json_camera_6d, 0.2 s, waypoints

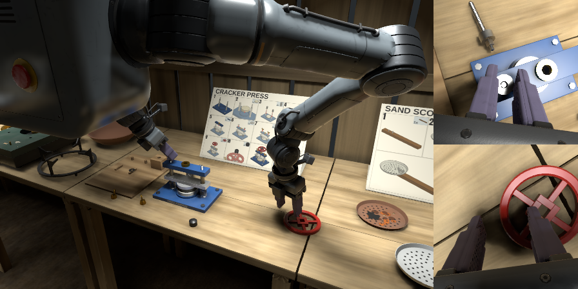R 215 185 920, 21 81 55, 66 30 -69, 50. L -152 30 1017, 49 59 64, 58 34 -75, 21. Base. Camera 595, -2 -91 -42
{"right": {"position": [0.215, 0.185, 0.920], "rotation": [0.723, -0.506, 0.470, 0.659, 0.302, -0.689], "gripper": 0.050}, "left": {"position": [-0.152, 0.030, 1.017], "rotation": [0.657, -0.732, 0.178, 0.576, 0.336, -0.745], "gripper": 0.021}, "base": [0.000, 0.000, 0.000]}

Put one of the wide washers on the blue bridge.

{"right": {"position": [0.216, 0.185, 0.920], "rotation": [0.723, -0.506, 0.470, 0.659, 0.302, -0.689], "gripper": 0.050}, "left": {"position": [-0.152, 0.030, 1.017], "rotation": [0.655, -0.734, 0.178, 0.577, 0.334, -0.746], "gripper": 0.000}, "base": [0.000, 0.000, 0.000]}
